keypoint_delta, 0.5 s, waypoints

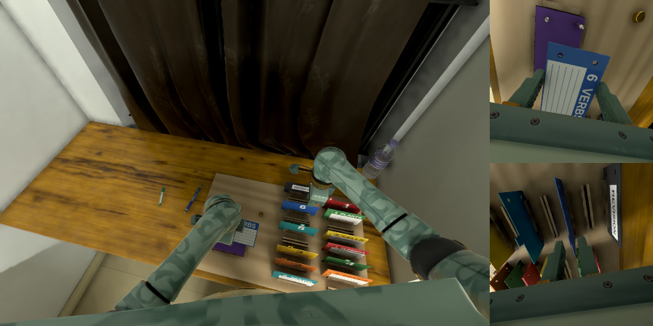R 224 668 343, 0 100 0, 22 0 97, 20. L -39 688 250, 7 98 19, 25 -20 95, 76. Base. Camera 1541, 0 80 60, 100 0 0

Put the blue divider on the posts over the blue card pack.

R500500500501501501500501501 L489513511479523454486485457
